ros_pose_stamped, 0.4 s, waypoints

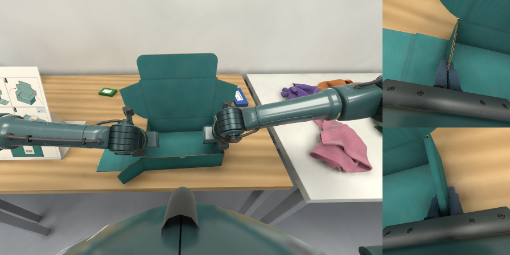R 466 -111 24, 44 0 -90, 0 -100 0, 14. L 465 134 38, 60 0 -80, 0 -100 0, 2. Base. Head -3 47. Camera 109 -4 478, 69 -3 -73, -5 -100 0
right_pose: {position: {x: 0.4657, y: -0.1113, z: 0.0245}, orientation: {x: 0.974, y: -0.002, z: 0.228, w: 0.001}}
right_gripper: {position: 0.0136}
left_pose: {position: {x: 0.4653, y: 0.1343, z: 0.0379}, orientation: {x: -0.949, y: -0.001, z: -0.315, w: 0.001}}
left_gripper: {position: 0.0021}
base: {forward: 0.0000, left: 0.0000, turn_left: 0.000}
head: {pan: -0.048, tilt: 0.812}

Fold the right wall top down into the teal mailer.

right_pose: {position: {x: 0.4651, y: -0.1116, z: 0.0183}, orientation: {x: 0.973, y: -0.002, z: 0.232, w: 0.001}}
right_gripper: {position: 0.0000}
left_pose: {position: {x: 0.4603, y: 0.1348, z: 0.0517}, orientation: {x: -0.957, y: -0.002, z: -0.291, w: -0.009}}
left_gripper: {position: 0.0241}
base: {forward: -0.0001, left: 0.0000, turn_left: 0.000}
head: {pan: -0.051, tilt: 0.811}
